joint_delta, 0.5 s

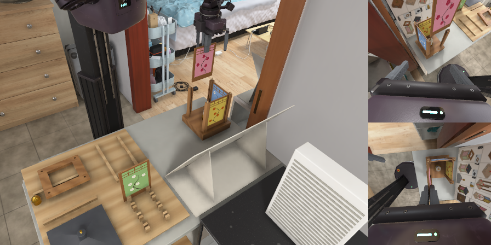R joints 123 4 -114 93 -67 32 114, 454 35 342, 0 0 -100, 90 -44 0, 3. L joints 103 89 -115 130 -44 9 67, 410 202 267, 29 -58 -76, -90 -44 0, 110. Torso joints 879. Base. Camera 826 -838 814, -34 66 -67, 87 49 4

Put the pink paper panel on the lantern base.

R489497497501507488505497 L500501500500500501499500 B500500500
